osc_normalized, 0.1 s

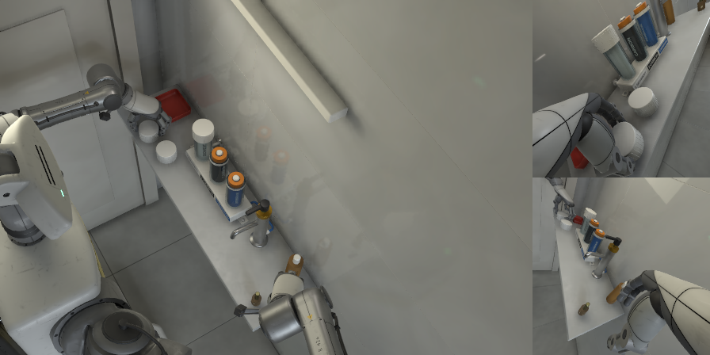R 464 -208 183, 0 0 -100, 76 65 0, 60, tips 12 13 134, 26 88 135, 7 89 135, -11 43 71. L 458 470 29, 0 0 -100, -87 49 0, 55, tips 12 -12 134, 26 -83 136, 6 -84 135, -11 -44 71. Base. Camera 81 -546 1600, 33 39 -86, 85 -53 8

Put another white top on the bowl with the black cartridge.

[0.000, 0.000, 0.000, 0.000, 0.000, 0.000, -0.15, 0.000, 0.000, 0.000, 0.000, 0.000, 0.000, 0.000, 0.000, 0.000, 0.000, 0.000, 0.000, 0.000, 0.000, 0.000, 0.000, 0.000, 0.000, 0.27, 0.000, -0.038, -0.006, -0.006, 0.013, -0.001, 0.000, 0.016, -0.001, 0.000, 0.000, -0.006, 0.000, 0.000, 0.000]
